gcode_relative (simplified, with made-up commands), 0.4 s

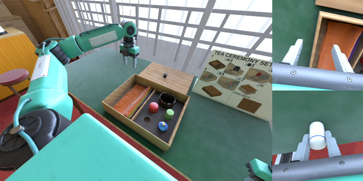R 338 -304 37, -30 -1 -95, -1 -100 2, 31. L 576 396 190, 0 0 -100, -1 -100 0, 60. Base. Camera 121 45 536, 58 39 -72, 55 -83 0

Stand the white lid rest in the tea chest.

T1 G91 G1 X1.0 Y-0.1 Z8.9 A0.0 B0.0 C0.0 S24.4
